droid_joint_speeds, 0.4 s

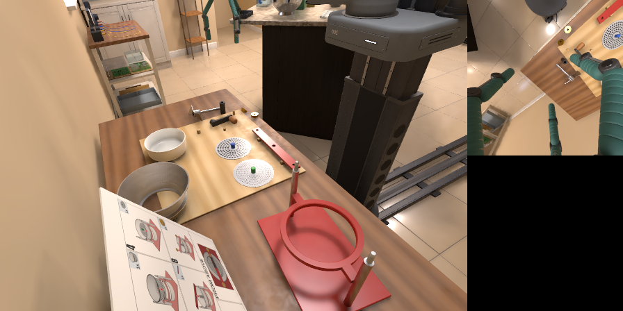R joints 59 -16 20 119 -13 48 -55, 368 -344 270, 0 0 -100, 0 100 0, 128. Torso joints 862. Camera 785 586 533, -30 -71 -63, -89 44 -7

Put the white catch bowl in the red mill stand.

[-0.09, -0.06, 0.06, 0.00, 0.02, -0.07, -0.03, 0.32, 0.000]
